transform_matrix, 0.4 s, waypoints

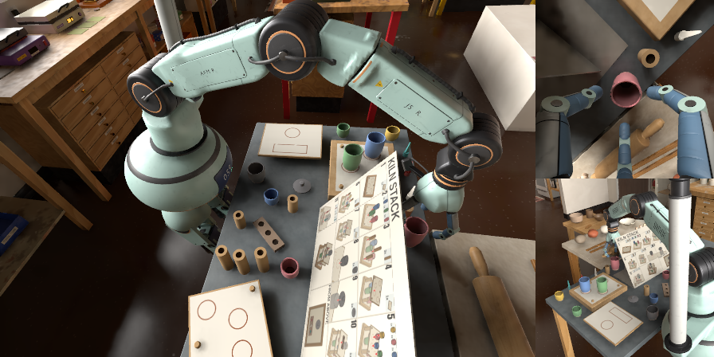R 639 -153 110, -1 0 -100, 99 16 -1, 71, tips 0 -44 147, 37 22 146, -38 22 146. Base. Camera 386 -554 705, -18 62 -76, 98 18 -9
matrix: -0.165 0.986 -0.010 0.639 0.986 0.165 -0.004 -0.153 -0.002 -0.010 -1.000 0.110; gripper: 0.071; thumb: 0.000 -0.044 0.147; index: 0.037 0.022 0.146; middle: -0.038 0.022 0.146
base: 0.000 0.000 0.000

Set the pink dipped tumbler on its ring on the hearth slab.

matrix: -0.165 0.986 -0.010 0.638 0.986 0.165 -0.004 -0.151 -0.002 -0.010 -1.000 0.082; gripper: 0.070; thumb: 0.000 -0.041 0.147; index: 0.036 0.021 0.146; middle: -0.036 0.021 0.146
